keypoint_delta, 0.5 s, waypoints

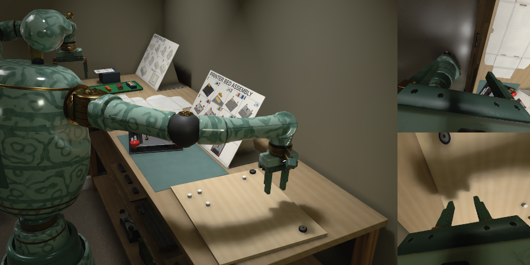R 241 641 1017, -1 100 1, -91 0 -41, 46. L -561 481 1671, 0 100 0, 94 0 34, 110. Base. Camera 720, 0 41 91, 100 -1 0

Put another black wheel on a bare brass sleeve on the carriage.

R522528476502499498502500498 L500500500 B500500500
